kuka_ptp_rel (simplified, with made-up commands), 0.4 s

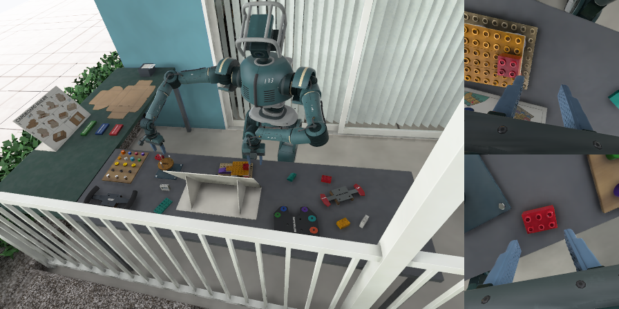R joints 90 71 -119 71 -80 63 -4, 435 -546 53, 0 0 -100, 3 -100 0, 62. L joints 84 28 -104 117 78 -77 111, 344 63 95, 0 -1 -100, -34 94 -1, 49. Torso joints 408. Base. Camera 1177 515 1129, -57 -41 -71, -46 88 -13

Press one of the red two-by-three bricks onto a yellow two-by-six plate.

L: PTP_REL {A1 1.30, A2 19.36, A3 -4.64, A4 11.66, A5 -4.29, A6 2.31, A7 -10.58}
L: GRIP(62.3)
